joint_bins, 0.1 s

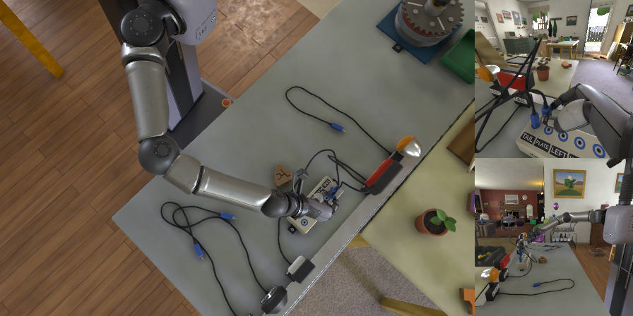R joints 85 51 73 73 -39 -17 9, 649 -163 954, 12 75 -65, 99 -16 0, 4, tips 13 27 104, 13 48 105, 6 38 53, -8 36 47. Torso joints 812. Base. Camera 525 -453 1937, -14 23 -96, 82 57 1

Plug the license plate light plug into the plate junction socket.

124 127 130 126 129 128 125 0 128 128 128 128 128 128 128 128 128 128 128 128 128 128 128 128
